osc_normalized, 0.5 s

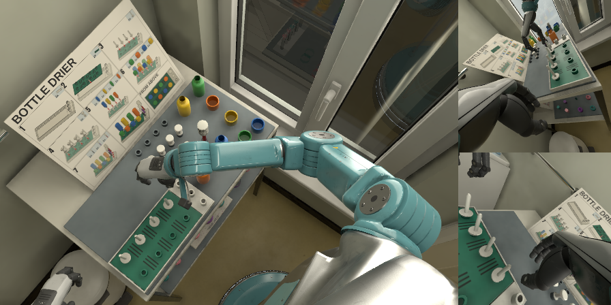R 513 -154 80, 0 3 -100, 96 28 1, 37, tips 15 21 125, 22 73 126, 4 72 125. L 521 165 83, 0 0 -100, -44 90 0, 30, tips 15 -24 125, 21 -69 126, 4 -69 125. Base. Camera 216 -3 1035, 18 -31 -93, -85 -53 1

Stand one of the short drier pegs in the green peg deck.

[0.351, -0.254, -0.077, -0.028, -0.009, -0.015, 0.24, 0.000, 0.000, 0.000, 0.000, 0.000, 0.000, 0.000, 0.000, 0.000, 0.000, 0.000, 0.000, 0.000, 0.000, 0.000, 0.37, 0.000, 0.000, 0.000, 0.000, 0.000, 0.000, 0.000, 0.000, 0.000, 0.000, 0.000, 0.000]
